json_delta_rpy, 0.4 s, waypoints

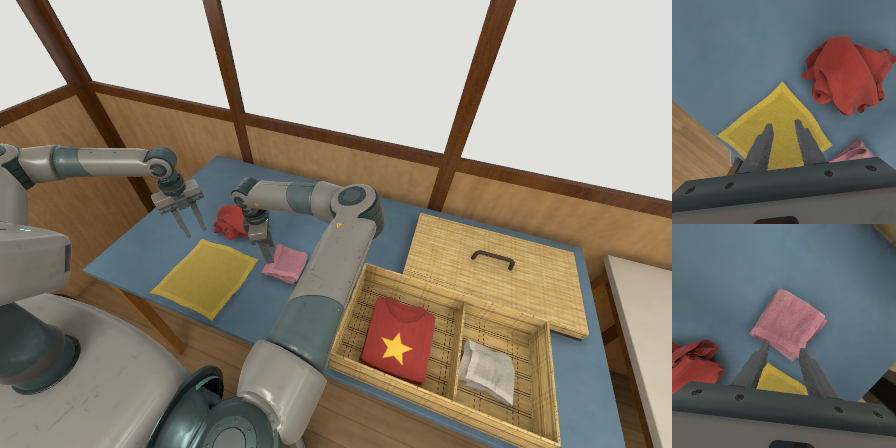R 567 69 864, 5 -5 -100, -87 -48 -2, 56. L 522 320 912, -2 -6 -100, 86 -51 1, 40. Base. Camera 63 -366 1658, 64 26 -72, 38 -93 1

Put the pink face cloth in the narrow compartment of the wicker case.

{"right": {"position": {"x": 11.2, "y": -3.1, "z": -9.7}, "rotation": {"roll": 2.5, "pitch": 1.1, "yaw": -16.0}, "grip": 0.46}, "left": {"position": {"x": -42.8, "y": 21.6, "z": -17.7}, "rotation": {"roll": 2.4, "pitch": -0.4, "yaw": 18.1}}}
